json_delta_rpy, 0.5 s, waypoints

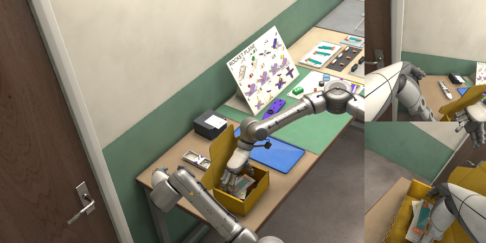R 740 -64 870, -9 7 -99, 37 93 3, 104, tips 8 -17 129, 25 120 131, 7 120 131, -11 120 127. L 860 180 1104, -13 -73 -67, -98 18 0, 104, tips 9 10 133, 25 -112 135, 7 -113 135, -11 -113 131. Base. Camera 180 1066 2218, 45 -65 -62, -87 -47 -15

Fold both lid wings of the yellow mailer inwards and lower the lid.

{"right": {"position": {"x": -12.4, "y": 2.2, "z": 59.7}, "thumb": {"thumb_x": -0.1, "thumb_y": 0.3, "thumb_z": 0.1}, "index": {"index_x": 0.1, "index_y": 0.3, "index_z": -0.7}, "middle": {"middle_x": -0.1, "middle_y": -0.4, "middle_z": 0.1}, "ring": {"ring_x": 0.1, "ring_y": -0.3, "ring_z": 0.4}}, "base": {"forward": -0.1, "left": 0.1, "turn_left": 0.0}}
